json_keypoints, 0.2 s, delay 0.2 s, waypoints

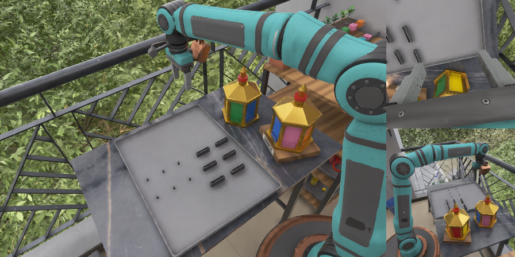R 719 248 980, 0 0 -100, 99 12 0, 80. Camera 5 480 1479, 67 -24 -71, -40 -91 -8
{"arm": {"points": [718.6, 247.6, 1100.2, 668.9, 241.9, 980.1, 768.3, 254.2, 980.2]}}

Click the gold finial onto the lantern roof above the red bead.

{"arm": {"points": [714.5, 215.1, 1116.3, 665.0, 208.9, 996.2, 764.4, 221.3, 996.4]}}
